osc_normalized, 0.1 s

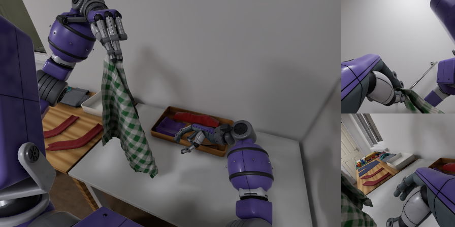R 506 -155 969, -58 62 -53, 73 69 0, 45, tips 15 17 124, 24 77 126, 7 77 125, -10 41 66. L 409 -26 1322, -33 -52 -79, 42 67 -61, 0, tips 15 -39 125, 23 -49 125, 8 -49 126, -10 -43 56. Base. Camera 84 -318 1468, 71 34 -61, 41 -91 -3

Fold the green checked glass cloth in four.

[-0.018, 0.036, -0.003, 0.001, 0.000, -0.008, 0.06, 0.000, 0.000, 0.000, 0.000, 0.000, 0.000, 0.000, 0.000, 0.000, 0.000, 0.000, 0.000, 0.000, 0.000, 0.000, 0.000, 0.000, 0.000, 1.00, 0.000, 0.000, 0.000, 0.000, 0.000, 0.000, 0.000, 0.000, 0.000, 0.000, 0.000, 0.000, 0.000, 0.000, 0.000]
